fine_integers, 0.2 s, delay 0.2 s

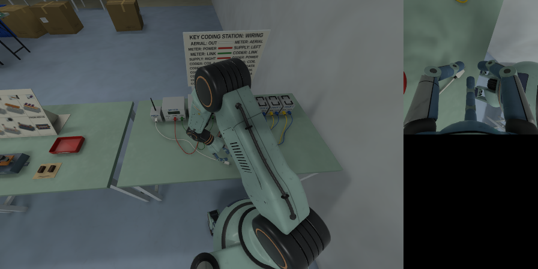R 324 -12 78, -36 -65 -68, -93 15 35, 30, tips 0 -23 146, 20 12 146, -20 11 146. Base. Head -11 56. Camera 39 196 768, 54 -11 -83, -19 -98 0
32441,-1154,7770,16368,-16585,2929,3017,0,-2272,14644,2042,1207,14643,-1997,1102,14617,0,0,0,-1962,9828

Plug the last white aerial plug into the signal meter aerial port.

31978,-39,4773,16360,-16547,3134,3005,0,-2325,14592,2027,1170,14622,-2007,1098,14612,4,1,1,-1959,9828
